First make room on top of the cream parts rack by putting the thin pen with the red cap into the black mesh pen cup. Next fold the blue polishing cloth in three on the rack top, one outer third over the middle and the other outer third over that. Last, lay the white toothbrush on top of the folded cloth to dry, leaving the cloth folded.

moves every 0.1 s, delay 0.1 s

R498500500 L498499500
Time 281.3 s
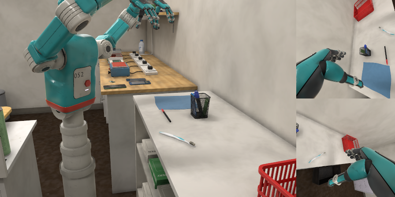C519 R501509459500600500583500444063t510492581i514569582m503570583r492570580l481569568e444501448 L517506526500600500417500556063t510508581i514431582m503430583r492430580l481431568e475506565

Lm500501500
Li499500500m500513499r500507501l500501501
Lt500500499i497500499m500529490r500528496l501516505
Li496500498m501537475r501542478l504536497
Lt500500498i497500498m501528471r502535465l505541479
Lm501513478r501516471l503527470
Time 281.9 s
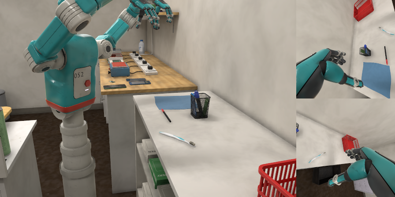C519 R501509459500600500583500444063t510492581i514569582m503570583r492570580l481569568e444501448 L517506526500600500417500556052t510507581i511432582m503459573r492457576l483448572e475506565

Lr500503485l501508474
Lm500501496r500500496l500500489
Lm500500497r500500496l500499495
R491502495 L498508498499499500500t500496497i500504497
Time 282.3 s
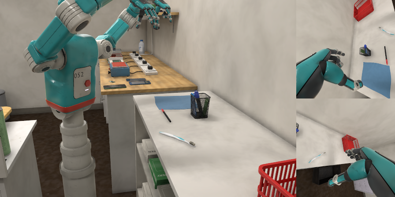C519 R501509459500600500583500444063t510492581i514569582m503570583r492570580l481569568e444501448 L517506526500600500417500556046t510507579i510431580m504472551r493474546l486475541e475506565

R481506487e486499477 L498520496498496500500t500495496i500505496
R471511479e474498466 L499533493497493500500t500489493i500511493
R463515473e467501461 L499543491496490501500t500489495i500511495
R459516471 L499548491495488501500t500489497i500511497
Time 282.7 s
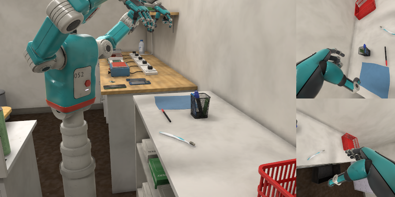C519 R495512454500600500583500444063t510492581i514569582m503570583r492570580l481569568e438500439 L517514525500600498414501551037t510501576i510438576m504471549r493474544l486474539e476511568

R458517470 L499550491494487501500t500490499i500509499
R458517470 L500551490493486501500t500495499i500505499
R458517470 L499550490493485501500t501497500i501505500
R457516470500500500500 L499550491493484501500t500499500
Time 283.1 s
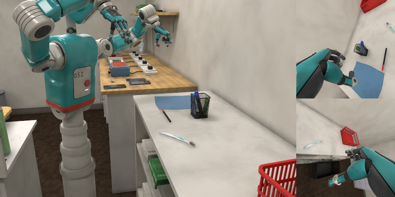C519 R478519441500600500583500444063t510492581i514569582m503570583r492570580l481569568e422505423 L518536520499599489406503534019t510489573i510450573m504471549r493474544l486474539e482530571

R457516470 L499550491493484502500e500547494
R458516470 L499550491493484502500t500497500
R459516470 L499550492493484501500t501494498i501505498
R464514474 L499550492493485501500t501498500i500501500
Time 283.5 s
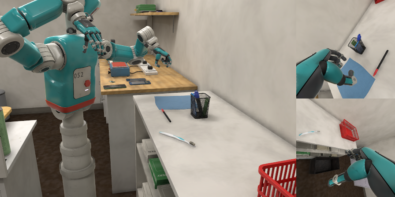C519 R460526428500600500583500444063t510492581i514569582m503570583r492570580l481569568e403516415 L518557516500598478401503511016t510488573i511453573m504471549r493474544l486474539e483551568

R471512480 L499549491494487501500i499499500
R482507488 L500547491495489501500
R492502495 L500545492496490500500i500499500
L500539493497492500500
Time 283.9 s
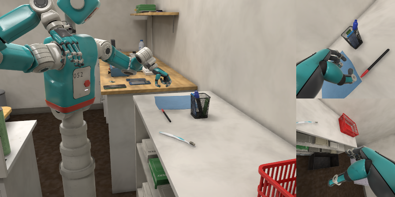C519 R448532419500600500583500444063t510492581i514569582m503570583r492570580l481569568e390524414 L518581511504595469401501489013t511485573i511453573m504471549r493474544l486474539e475567565

L500531494498495500500
L500521497498497500500
R499500501 L500512499
L499506501
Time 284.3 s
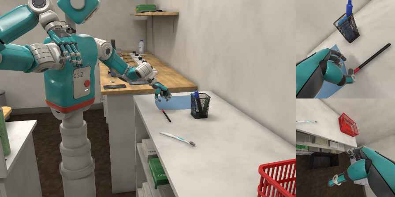C519 R448532419500600500583500444063t510492581i514569582m503570583r492570580l481569568e390524415 L518592508506594467402500482013t511485573i511453573m504471549r493474544l486474539e472571563

L499503501
hold
hold
hold
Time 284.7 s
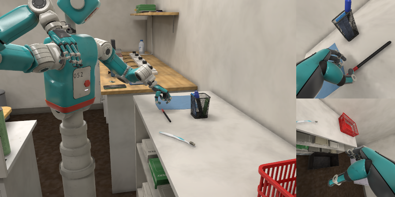C519 R448532419500600500583500444063t510492581i514569582m503570583r492570580l481569568e390524414 L518594508506594466402500482013t511486573i511453573m504471549r493474544l486474539e471572563

hold
hold
R499499501 L499499502
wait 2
L499500500
L499507501
L499515501
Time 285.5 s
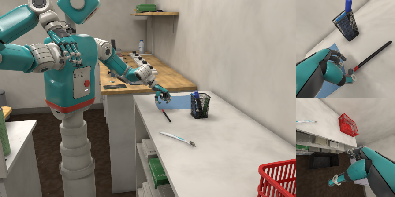C519 R448532419500600500583500444063t510492581i514569582m503570583r492570580l481569568e390524415 L518594509506594466402500482013t511486573i511453573m504471549r493474544l486474539e471572563

L499517502
L499516501
L499514501
L499511501
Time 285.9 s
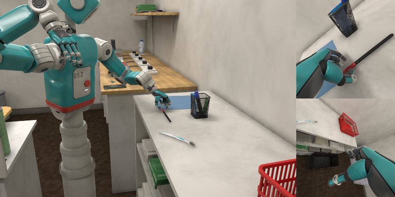C519 R448532419500600500583500444063t510492581i514569582m503570583r492570580l481569568e390524415 L518601509506594466402500482013t511486573i511453573m504471549r493474544l486474539e469574563

L499507501
hold
R499499501
L499500500t500494500i500505500
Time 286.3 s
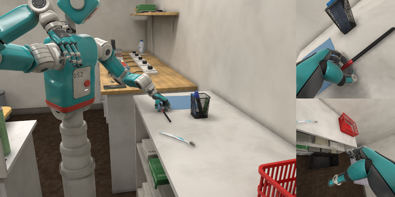C519 R448532419500600500583500444063t510492581i514569582m503570583r492570580l481569568e390524414 L518604509506594466402500482013t512485572i511453573m504471549r493474544l486474539e467575562

hold
hold
Li501505500
Li501505500
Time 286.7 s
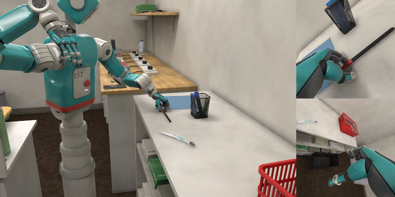C519 R448531419500600500583500444063t510492581i514569582m503570583r492570580l481569568e390524414 L518604509506594466402500482006t512480572i511458573m504472549r493474544l486474539e467575562

Lt500499500i501505500
Lt499498500i500505500
Lt499497500i500505500
Lt499496500i500505500
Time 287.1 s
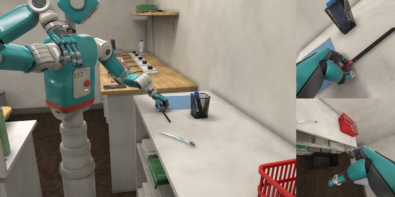C519 R448531419500600500583500444063t510492581i514569582m503570583r492570580l481569568e390524414 L518604509506594466402500482002t512479572i512463573m504472549r493474544l486474539e467575562

Lt500498499i500502498
Lt501494497i501506496m500500499r500500499l501500499
Lt501490495i502509493m500500498r500500498l501500498
L499499501t501490495
L499496501t501493497i502507496m500500498r500500498
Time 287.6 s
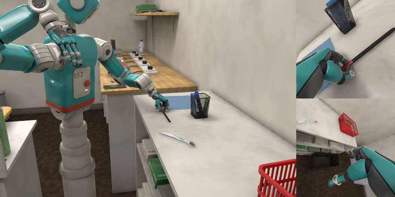C519 R448531419500600500583500444063t510492581i514569582m503570583r492570580l481569568e390524414 L518604509506594466402500482000t512477572i512465573m504472548r493474543l486474538e467575562

L500492501t501496498i501505498m500500498r500500498l500500498
L500488501e507494502
L499485500m500500498r500500498
L499483500l500499499
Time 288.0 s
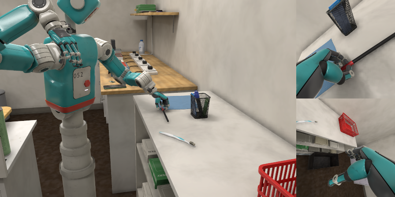C519 R448531419500600500583500444063t510492581i514569582m503570583r492570580l481569568e390524414 L518601509506594466402500482000t512478572i513465573m504472545r493474540l486474536e469574563

L499484501
L499490501
hold
hold
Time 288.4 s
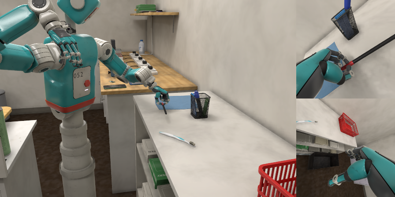C519 R448531419500600500583500444063t510492581i514569582m503570583r492570580l481569568e390524415 L518595509506594466402500482000t512478572i513465573m504472544r493474539l486473535e471572563

L499499501
L500498501
L501494500502503497500
L502489500505506494500
L502484499507509491500
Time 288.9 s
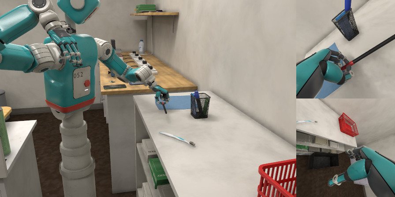C519 R448531419500600500583500444063t510492581i514569582m503570583r492570580l481569568e390524415 L519594509507594467401502483000t512478572i513465573m504472544r493474539l486473535e471571564

L503480499507511489500
L503479499508511489500
L503479499508511489500
L503480499508512488500
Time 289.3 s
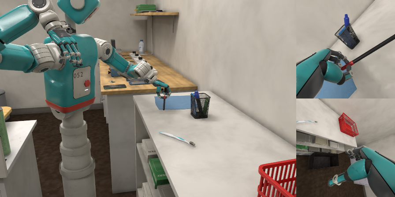C519 R448531419500600500583500444063t510492581i514569582m503570583r492570580l481569568e390524415 L520587509517596476401517499000t512478572i513465573m504472544r493474539l486473535e475567565

L503480499508512488500
L503480499508512488500
L503480499508512488500
L503481499509512488500t502495498m500499499r500499499
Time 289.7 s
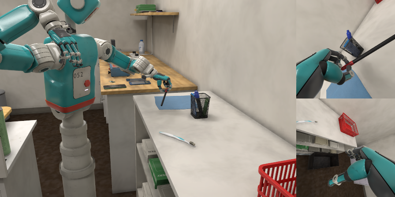C519 R448531419500600500583500444063t510492581i514569582m503570583r492570580l481569568e390524415 L523577508531594484408534521000t512478572i513465573m504472544r493474539l486473535e478560568

L503481500509511488500e506481505
L503481500508511488500
L503481500508512489500
L503481499508512489500
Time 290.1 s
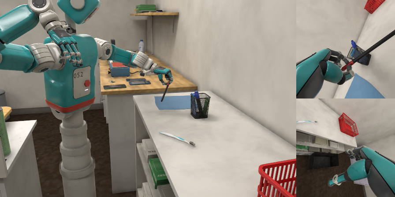C519 R448531419500600500583500444063t510492581i514569582m503570583r492570580l481569568e390524415 L525570507544589489419544539000t512478572i513465573m504471543r493473538l486473535e479554570

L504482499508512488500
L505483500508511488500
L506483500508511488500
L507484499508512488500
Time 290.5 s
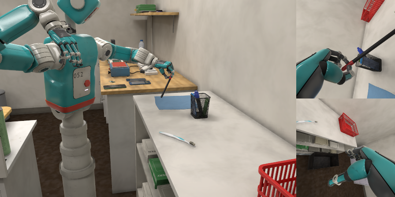C519 R448531419500600500583500444063t510492581i514569582m503570583r492570580l481569568e390524415 L527563507556582491436551557000t512478572i513465573m504471543r493473538l486473535e479549572

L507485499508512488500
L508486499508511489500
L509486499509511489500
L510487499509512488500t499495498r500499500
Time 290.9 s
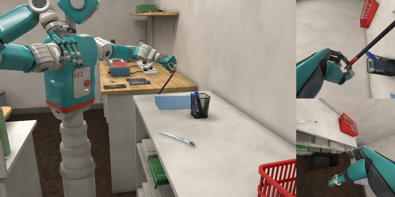C519 R448531419500600500583500444063t510492581i514569582m503570583r492570580l481569568e390524415 L531556506568573490456552573000t513477572i513466573m504471543r493473538l486473535e479547572

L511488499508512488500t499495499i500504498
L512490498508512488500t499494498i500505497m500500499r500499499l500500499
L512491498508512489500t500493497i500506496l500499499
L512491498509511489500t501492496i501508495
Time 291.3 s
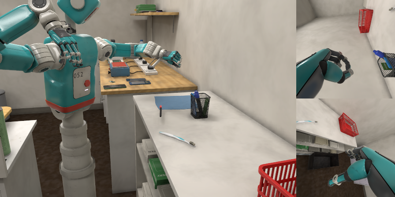C519 R448531419500600500583500444063t510492581i514569582m503570583r492570580l481569568e390524415 L537551504578560485481547586000t512474571i514468572m504471543r493472538l486473535e481542572

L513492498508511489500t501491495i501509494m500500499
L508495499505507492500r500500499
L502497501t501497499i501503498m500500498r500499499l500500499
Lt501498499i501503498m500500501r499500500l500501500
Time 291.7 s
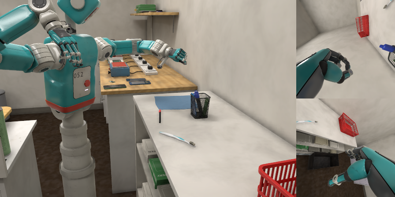C519 R448531419500600500583500444063t510492581i514569582m503570583r492570580l481569568e390524415 L542548503583552480498540592000t511474571i513468572m504471542r493472537l485472534e483538571

Lm500500502r500501501l501501501
L497502501499499502500r500500501l500500501
L492510502496495507500t500500499i498499500m500500503r500500502l500500501
L487519502493490513500t500504501i498495501m500500504r500501502l500501503
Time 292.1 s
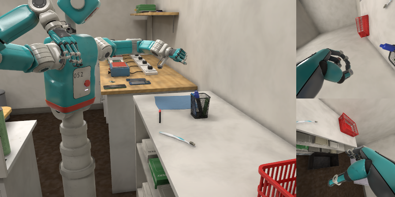C519 R448531419500600500583500444063t510492581i514569582m503570583r492570580l481569568e390524415 L542548503583552480497540592000t511474571i514468572m504471543r493472538l486473534e483538571

L483525503490485518500t500510501i498487501m500500504r500501505
L482528503488482522500t500506501i499491501m500500504
L483527503486481523500t499507501i498490500
L485524503486481524500t499504500l500500501
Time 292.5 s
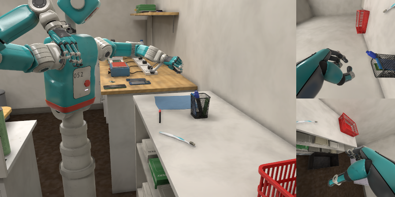C519 R448531419500600500583500444063t510492581i514569582m503570583r492570580l481569568e390524415 L536559504571569487469547582007t511481572i512458573m504471547r493473542l486474537e481542572

L486523503486481524500
L486522503487481524500
L487522504487481524500l501500501
L487522504487481524500
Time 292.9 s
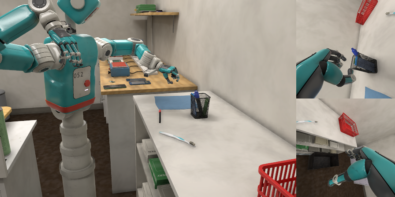C519 R448531419500600500583500444063t510492581i514569582m503570583r492570580l481569568e390524415 L529570505547587488432544559013t510485572i511453573m504471549r493473543l485474538e484536570

L486523504486481524500
L485524504486481524500
L483527504486481524500
L482529504488482522500
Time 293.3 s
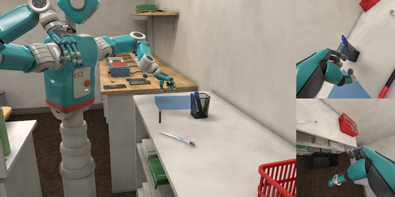C519 R448531419500600500583500444063t510492581i514569582m503570583r492570580l481569568e390524415 L523580506519596479407524529014t510485572i511453573m504471549r493473543l486474539e487532567

L482527504490486517500
L485521504493490512500
L491514502496495506500
L497507501499499502500
